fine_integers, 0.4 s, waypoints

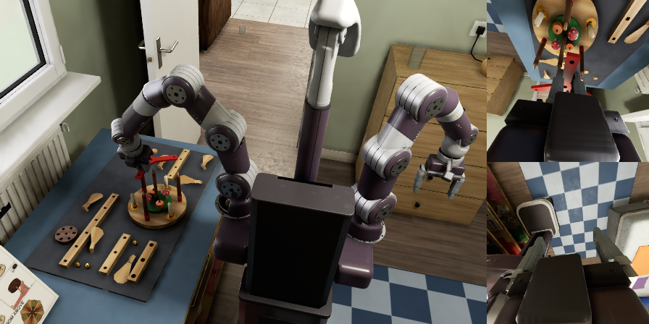R 228 -378 307, 0 0 -100, 0 -100 0, 94. L 168 555 240, 38 -1 -92, 5 100 1, 19. Base. Camera -796 49 1166, 75 13 -65, 21 -98 5
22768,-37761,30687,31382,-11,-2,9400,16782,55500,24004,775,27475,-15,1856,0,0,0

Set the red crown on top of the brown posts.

22816,-37747,30674,31393,-8,1,9400,14962,53832,23498,810,27532,-153,35,-23,2,0
